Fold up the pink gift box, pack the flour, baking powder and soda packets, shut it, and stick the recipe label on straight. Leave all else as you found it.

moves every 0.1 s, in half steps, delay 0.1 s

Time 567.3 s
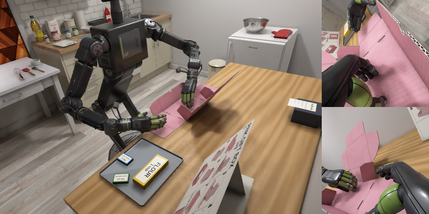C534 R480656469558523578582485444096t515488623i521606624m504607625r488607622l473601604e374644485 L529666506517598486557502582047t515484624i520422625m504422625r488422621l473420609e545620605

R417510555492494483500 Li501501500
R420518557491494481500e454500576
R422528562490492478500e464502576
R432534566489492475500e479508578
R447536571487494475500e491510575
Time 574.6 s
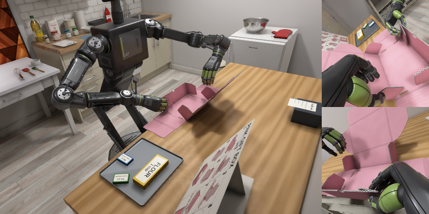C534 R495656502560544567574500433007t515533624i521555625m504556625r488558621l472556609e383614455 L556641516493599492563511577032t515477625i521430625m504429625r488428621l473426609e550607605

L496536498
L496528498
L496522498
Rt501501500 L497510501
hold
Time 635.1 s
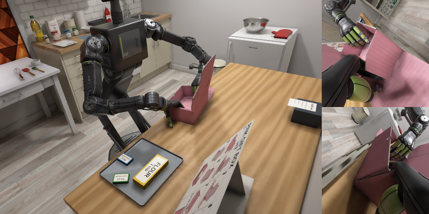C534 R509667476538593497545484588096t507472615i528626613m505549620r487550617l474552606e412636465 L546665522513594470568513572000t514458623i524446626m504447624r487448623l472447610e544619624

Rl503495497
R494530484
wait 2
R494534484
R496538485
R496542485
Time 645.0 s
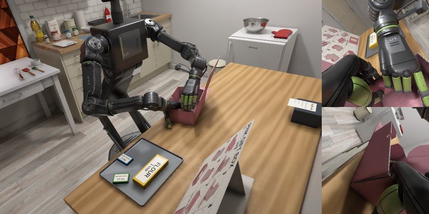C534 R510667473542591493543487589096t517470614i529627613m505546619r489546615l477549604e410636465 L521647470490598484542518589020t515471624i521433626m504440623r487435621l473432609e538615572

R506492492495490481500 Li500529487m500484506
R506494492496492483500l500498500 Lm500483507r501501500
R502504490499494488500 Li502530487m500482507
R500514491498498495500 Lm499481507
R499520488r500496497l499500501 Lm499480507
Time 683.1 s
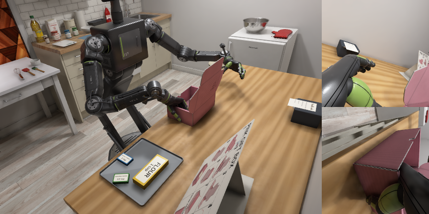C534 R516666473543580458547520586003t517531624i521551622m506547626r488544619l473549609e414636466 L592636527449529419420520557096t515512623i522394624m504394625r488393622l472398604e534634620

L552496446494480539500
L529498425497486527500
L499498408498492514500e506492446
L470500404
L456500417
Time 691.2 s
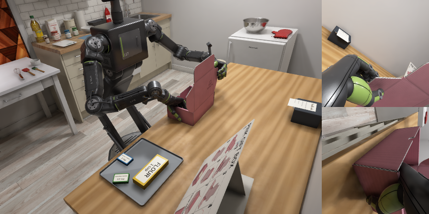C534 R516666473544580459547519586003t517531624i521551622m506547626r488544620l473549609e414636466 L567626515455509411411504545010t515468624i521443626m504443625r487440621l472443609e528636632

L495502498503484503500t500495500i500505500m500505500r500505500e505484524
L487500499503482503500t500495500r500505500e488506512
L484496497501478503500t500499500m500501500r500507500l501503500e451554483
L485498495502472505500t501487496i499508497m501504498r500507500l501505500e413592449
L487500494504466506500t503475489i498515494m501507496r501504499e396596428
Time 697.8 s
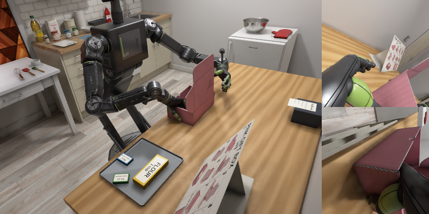C534 R516666473544580459547519586003t517531623i521551622m506548626r488544620l473549609e414636466 L562632500421513440439501579096t515513622i521396625m504394625r487393621l472395602e538631607

hold
Lt502494502i500502500m500503500r500503500l500502501
L494500499t500482502i500512500m500513500r500512500l501509505
L488500501i500511500r500512500e501498518
L488500501502498501500i500509499m500513500r500512500e500498520
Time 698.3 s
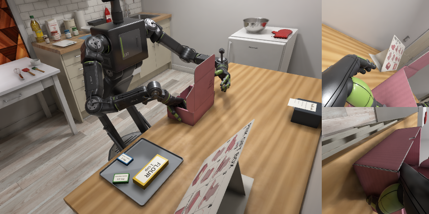C534 R516666473544580459547519586003t517531624i521551622m506548626r488544620l473549609e414636466 L561632500421513440439501579086t516504625i521404627m504402625r487401622l472400605e538631607

L493500501t499504499i500509499m500512500r500512500l500510504
L494502499500496500500t500507500i500513500m500512500r500512500l500511503
L495500498i500513500m500512500r500512500l500512502
L494498499i500513500m500512500r500512500l500510500
L494500499500498500500i500512500m500512500r500512500
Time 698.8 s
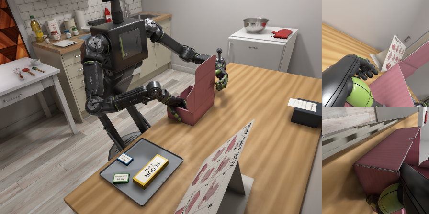C534 R516666473544580458547519586003t517531624i521551622m506548626r488544620l473549609e414636466 L559632501423513438438500578070t515506624i521421625m504420625r487419622l473417611e537632611

L494500499i500512500m500512500r500512500l499507499
L494500499i500510500m500511500r500512500l500510500
L495498498501496498500t500493502i500499500m500498500r500503500l500508500
L493500495t500491501i500497499
L493498495502496501500t501488500i500500499m500498499r500501500l500505500
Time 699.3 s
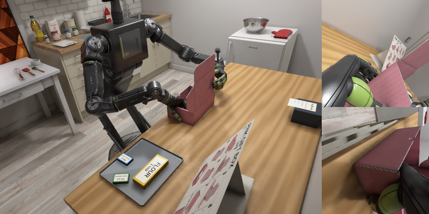C534 R516666473544580458547519586003t517531624i521551622m506548626r488544620l473549609e414636466 L558631502424514436436501577057t514504625i521433625m504432625r487434622l473430609e537632613

L494498493501496503500t501491500r500503500
L497498492500494500500i500504500
L495498491i500504499
L496496489500494500500m500501500l500501500
L497496488500494500500t500496500i500503500
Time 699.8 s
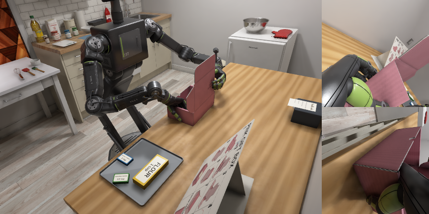C534 R516666473544580459547519586003t517531624i521551622m506547626r488544620l473549609e414636466 L557631500427514434433500574049t515497625i521434624m504432624r487435622l473434609e536632614

L499496488500494500500i500501500r500502500
L499496487500494500500i500501500r500501500
L499498487500494500500t501496500i500503500m500502500l500502500
L499498487500494500500t501495500m500503500r500501500l500503500
L500498489500494500500t501495500i500503500m500504500l500503500
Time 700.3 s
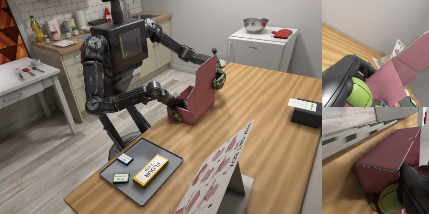C534 R516666473544580459547519586003t517531623i521551622m506548626r488544620l473549609e414636466 L556630497430514430429500570044t514494625i521436625m504433624r487436622l473436609e536633614

L502498490500494500500t501494500i500504500m500504500l500504500
L502498490500494500500t501493499i500505499m500505500r500501500l500505500
L505498489500494500500t501492499i500506499m500505500l500505500
L502500490500494500500t501492499i500506499m500505500l500505500
L501500492500494500500t501492500i500506500m500505500r500501500l500505500
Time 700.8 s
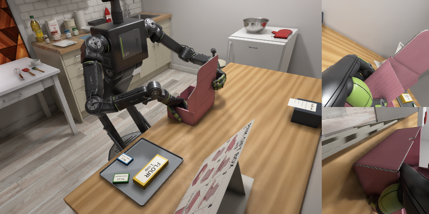C534 R516666473544580459547519586003t517531624i521551622m506548626r488544620l473549609e414636466 L557630495434514426425501567032t514488624i521442624m504440624r487438622l473442610e536632614

L501500494502496501500t501491500i500507500m500505500l500505500
L502500495t501490499i499508499m500505499r500501500l500505500
L502502496500498500500t501488498i499509498m501506499r500502499l500505500
L502502496t501487498i499509498m501506499
Lt501488499i500509498m500506500
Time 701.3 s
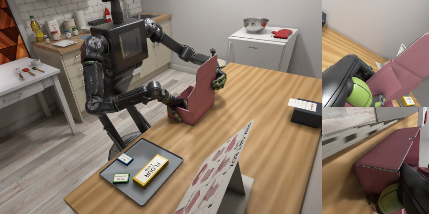C534 R516666473544580458547519586003t517531624i521551622m506548626r488544620l473549609e414636466 L557630494436514424423500564014t515478623i520450624m504448624r487440621l472450610e537632614

Lt500489499i500508498m500505500
Lt500493499i500507498m500505500
L501500498t500496499i499503498m500502499
L508500501t500500499i500499500m500499499
L517500505t500501500i500496501m500495500r500498500l500498500
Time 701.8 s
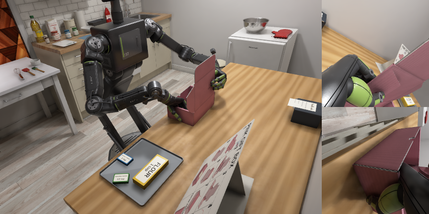C534 R516666473544580458547519586003t517531624i521551622m506547626r488544620l473549609e414636466 L558630494436514424423500564006t515475624i521454624m504453624r487440621l472451610e537632614

L527498514t500503499i500495500m500494500r500495500l500496500
L534500526t500508500i500486500m500484501r500490500l500488500
L540500539t500522500i500466499m500476501r500480501l500468500
L545500552t501534499i500460501m500464501r500472501l499462499
L547500562t501531497m500473501l501473499
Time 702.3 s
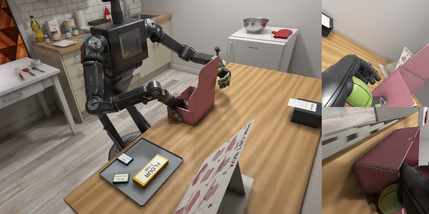C534 R516666473544580458547519586003t517531624i521551622m506547626r488544620l473549609e414636466 L566630502437514424423500564045t515491624i521429625m504432625r487425622l472429611e537632615

L538500554t500511499i500485500m500483500r500486500l501486497e502490529
L520500529t500494501m500491500l501493497
Lt499487502
hold
hold
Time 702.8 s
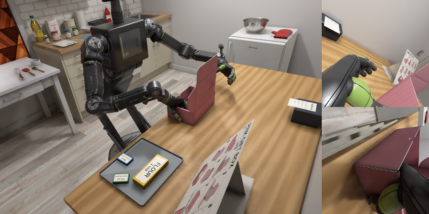C534 R516666473544580458547519586003t517531624i521551622m506548626r488544620l473549609e414636466 L573630511436514424423500564081t515503624i521407625m504407626r487406622l473405607e537630621

Lt500499500
R496524498t501519494i499495498m499493496 L493500512501500498500t500492500i500510500m500509500r500508500l500517503
R496510498t500503499i500499499m500499499r500499500 L478500549501504494500t500488500i500512500m500511500r500511500l500520503
R497500503498500499500t500498500i500502500m500502500r500502500l500502500 L469500571501508483500i500512500m500511500r500511500
R494494504t500497500i501504500m501504500r499504500l500504500 L469500552503514469500t500489500i500512500m500512500r500511500l500505500
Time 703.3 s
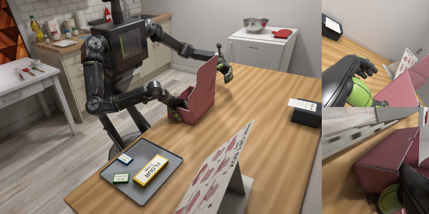C534 R516666473543580458547520586005t517530624i521552623m507548626r488544620l473549609e414636466 L570631518436517425424503565061t515492625i521416625m504415626r487415622l473421609e536631626

R490486507t500494500i500509501m502514502r499511500l500509500 L469498526503520458500t500490500i500512500m500512500r500512500l500504500
R487470510t499481500i500520502m502527500r498526502l499527500e498500499 L470498513502522455500t500490500i500505500m500511500r500511500
R480448511t498479500i501525502m500525501r499526502l499528501e496494494 L470500513503520453500t500492500i500505500r500506499l500503500
R466424509t498489500i500518501m497519499r500524501l500521500 L470500513505520454500t500497500r500503499
R455406502502502501500t499499501i499509501m497508499r502514500l501510499 L470500513504520456500i500501500r500501500
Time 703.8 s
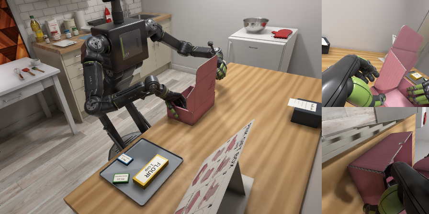C534 R513658475544579458547520586049t516511624i522575625m508575627r486571622l472577610e413636465 L563632525436544437443527577034t515478625i521428625m504430626r487429622l473427609e535629633

R453402497508504501500t500504500m497503498 L468500512502522455500t501493498i500505499m500502499
R459412489516508503500m498501499 L470500513503520453500t500498500i500501500m500500499
R472442479530516507500t500501500 L470500513505520454500e507482514
R482470472542522508500 L468502512504520456500m500499500e507482514
R487484470547524508500 L468502512504520456500i500499500
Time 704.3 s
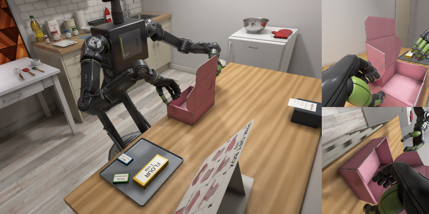C534 R503638472538587468554507584052t515513624i521580626m504580625r488581622l473583609e409628458 L556634529450571450474543587030t515476624i521431625m504430625r487430622l473427609e536626635

R490486469547524508500 L468502512504520456500
R490486469547524508500 L468502514502520455500
R487488470545524507500 L468502514502520455500
R487488470545524507500 L468502514504520456500
R490488469545524507500 L468504512504520456500
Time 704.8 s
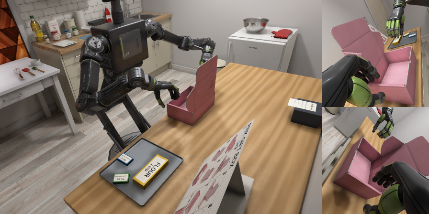C534 R500635465528596501572478566052t515513624i521580626m504580625r488581622l473583609e407628458 L549636533476588460509544589031t515476625i521430625m504430625r487430622l473427609e536622640

R490490469546524509500 L471506507505520454500
R487490470544524509500 L473508497505520454500
R487490470545524507500 L476510485502522455500
R487492470545524507500 L477514477502522455500
R487492470547522508500 L479516473502520455500
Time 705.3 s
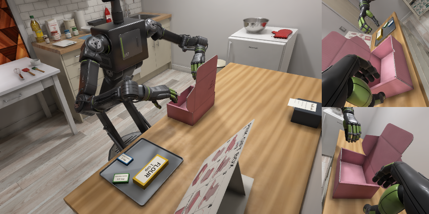C534 R497632458526590536586462534052t515513624i521580626m504580625r488581622l473583609e404629459 L543639532508593464543529585031t515476625i521430625m504430625r487430622l473427609e538619640

R489492471545522507500 L481516474504520456500
R494492473545524507500 L480516476504520456500
R505492474544524509500 L488524473502518460500
R518490475544524509500 L504548467501514468500
R528490477545524507500 L524570460501508478500
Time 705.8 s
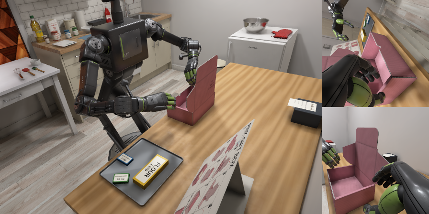C534 R496629451531569565592462497052t515513624i521580626m504580625r488581622l473583609e403631461 L540645524538585463565505576031t515476625i521430625m504430625r487430622l473427609e540622632

R532492477545524507500 L537584460
R532492477545524507500 L539578465501502498500
R529492478545524507500 L527556479
R529490480547524508500 L512530492
R529490480547524508500 L502512501
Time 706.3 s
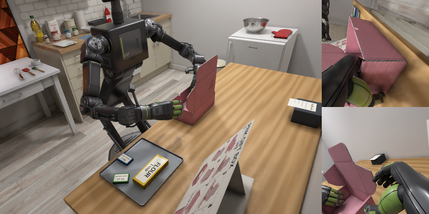C534 R506627445544539581590477462052t515513624i521580626m504580625r488581622l473583609e408633463 L549663515542582462567500574031t515476625i521430625m504430625r487430622l473427609e537629623

R529490480544524509500 L499502502
R530492481544524509500
R526494485539520506500
R514496493521512503500
hold
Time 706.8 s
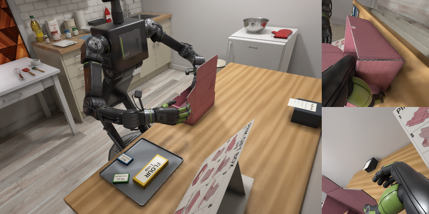C534 R514624439559511580581503441052t515513624i521580626m504580625r488581622l473583609e411635465 L549664515542582462567500574031t515476625i521430625m504430625r487430622l473427609e537630623

hold
hold
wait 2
L498496504
L498496505
hold
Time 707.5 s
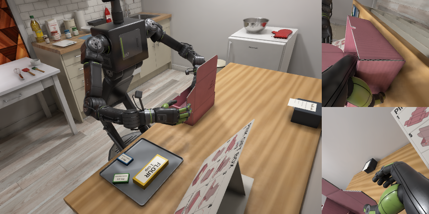C534 R514624439559511580580503440052t515513624i521580626m504580625r488581622l473583609e411636465 L549664515542582462567500574031t515476625i521430625m504430625r487430622l473427609e537630623

L500498504
hold
L499498502
R503498508t500505500i500495500m500495500r500495500l500495500 Lt500494500i500505500m500504500r500506500l500504500
R511500520 L498498504498502499500
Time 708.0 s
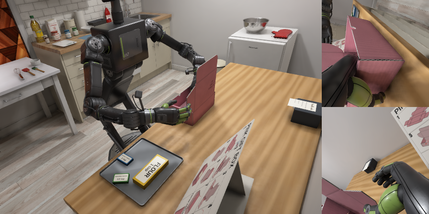C534 R514624439559511580580503440052t515513624i521580626m504580625r488581622l473582609e411636465 L549664515542582462567500574031t515476625i521430625m504430625r487430622l473427609e537630624

R516502529t500505500i500495500m500495500r500495500l500495500 L499498506498504499500i500505500m500505500r500506500l500505500
R517502531t500504500i500494500m500495500r500495500l500495500 Lt500495500i500505500m500505500r500506500l500505500
R519502532t500504500i500494500m500495500r500495500l500495500 L499498502t500496500i500505500m500505500r500506500l500505500
R518504530t500504500i500494500m500495500r500495500l500495500 Lt500495500i500505500m500505500r500506500l500505500
R518502528t500504500i500494500m500495500r500495500l500495500 Lt500500499i500505500m500505500r500506500l500505500
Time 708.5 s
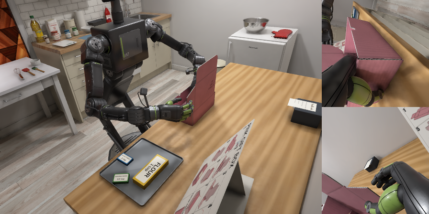C534 R519625447559511580580503440036t515520625i521570626m504572625r488572622l473574609e412638467 L549664516542582461568500573015t515469625i521439625m504438625r487440622l473435609e537630624

R518502528t500505500i500494500m500495500r500495500l500495500 Li500505500m500505500r500506500l500506500
R514500523t500505500i500494500m500495500r500495500l500495500 L497504501t500501500i500505500m500505500r500506500l500506500
R505498513t500505500i500494500m500495500r500495500l500495500 L499512502i500505500m500505500r500505499l500506500
R500498504t500505500i500494500m500495500r500495500l500495500 L499518502i500506500m500505500l500506500
Rt499505500i500494500m500495500r500495500l500495500 L498524504i500502500m500505500r500501500
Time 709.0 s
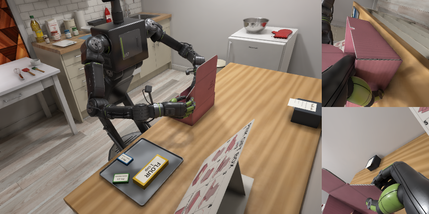C534 R522625452559511580580502440021t516527625i521561626m504564625r488565622l473566609e413640469 L549665515542582460568501573009t515470625i521446626m504445625r487448622l473444610e537630624

Rt499505500i500493500m500495500r500495500l500495500 L500528504t501486496i499506497m500502499r500502499l500504500
Rt500505500i500493500m500495500r500495500l500495500 L500528504t503473490i499511494m500503497r501503499
Rt500506500i500493499m500495500r500495500l500495500 L502528505t504464484i499516491m501506495r501504498
Rt500506500m500495500r500495500l500495500 Li499516492
R499500502499510502500t500506500m500495500r500495500l500495500 Ll500502500
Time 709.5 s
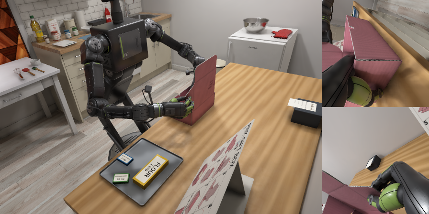C534 R522625452559511580580502440005t515535625i521552626m504556625r488557622l472558609e414640469 L549665515541583461568501573004t514467624i518448624m504448624r488449621l472449610e537630623

R493500506501526503500t500502500i500499500m500495500r500495500l500495500 Li502516493
R488500512503536503500t501512496i500493498m500498499r500493500l500493500
R488498517500538504500t503524490i499486494m500496497l500495500 Ll501501499
R491496520500536504500t504533483i498481491m501493495r501494497l501498499
R493494521501536503500r501493497l502497499
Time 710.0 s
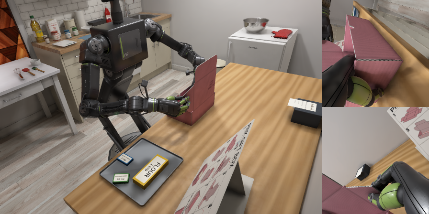C534 R520626453578513561561505421000t515538625i522550625m504552624r487552623l471551610e403642472 L549665515542582460568501573004t516468624i525450625m505449623r488450621l473450609e537630623

R495496522501538503500t504533484i497481491m500493497
R497496521503538503500m500493497r501494497l502498499
R498498519502538505500i497480490r501493497l502498499
R500500520502540505500
R502500521502540505500e552536595
